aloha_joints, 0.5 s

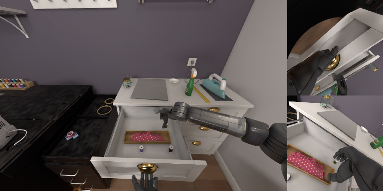R joints 90 37 -91 99 51 -63 72, 585 -101 200, 1 14 -99, 100 4 2, 55, tips 16 11 125, 21 81 126, 4 82 125, -12 82 122, -28 84 110. L joints 30 13 -90 127 -47 -108 -108, 342 8 189, 98 1 22, -22 -1 98, 0, tips 64 -96 79, 23 -81 105, 5 -84 111, -14 -79 106, -23 -37 54. Torso joints 205. Base. Camera 154 3 682, 84 4 -54, 4 -100 -1
[0.518, 0.220, -1.578, 2.222, -0.817, -1.890, -1.877, 0.00, 0.064, -0.096, 0.079, 0.023, -0.081, 0.105, 0.005, -0.084, 0.111, -0.014, -0.079, 0.106, -0.023, -0.037, 0.054, 1.574, 0.645, -1.584, 1.728, 0.882, -1.091, 1.255, 0.57, 0.016, 0.011, 0.125, 0.021, 0.081, 0.126, 0.004, 0.082, 0.125, -0.012, 0.082, 0.122, -0.028, 0.084, 0.110, 0.205, 0.000, 0.000, 0.000]

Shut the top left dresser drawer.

[0.515, 0.219, -1.578, 2.226, -0.810, -1.894, -1.882, 0.00, 0.064, -0.096, 0.080, 0.023, -0.081, 0.105, 0.005, -0.084, 0.111, -0.013, -0.078, 0.106, -0.023, -0.037, 0.054, 1.601, 0.738, -1.556, 1.759, 0.966, -1.092, 1.165, 0.57, 0.015, 0.011, 0.125, 0.021, 0.082, 0.126, 0.004, 0.082, 0.125, -0.013, 0.082, 0.122, -0.027, 0.084, 0.110, 0.205, 0.000, 0.000, 0.000]
